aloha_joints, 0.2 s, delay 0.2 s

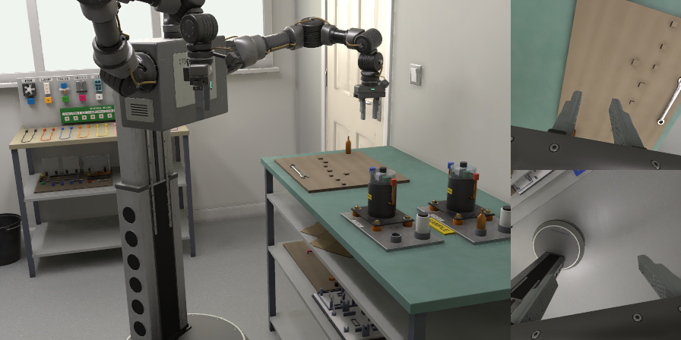R joints -28 140 49 130 -65 36 142, 389 -298 393, 0 0 -100, 50 -87 0, 110. L joints 117 63 -127 76 -80 15 58, 485 604 223, -1 0 -100, -67 -74 1, 38. Torso joints 832. Base. Camera 1330 -1509 666, -52 81 -28, 84 54 -3
[2.038, 1.097, -2.224, 1.324, -1.402, 0.261, 1.015, 0.35, -0.493, 2.436, 0.855, 2.277, -1.134, 0.628, 2.470, 1.00, 0.832, 0.000, 0.000, 0.000]

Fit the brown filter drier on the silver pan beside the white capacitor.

[2.034, 1.089, -2.223, 1.321, -1.401, 0.262, 1.019, 0.35, -0.494, 2.431, 0.851, 2.277, -1.135, 0.625, 2.464, 1.00, 0.832, -0.016, -0.001, 0.098]
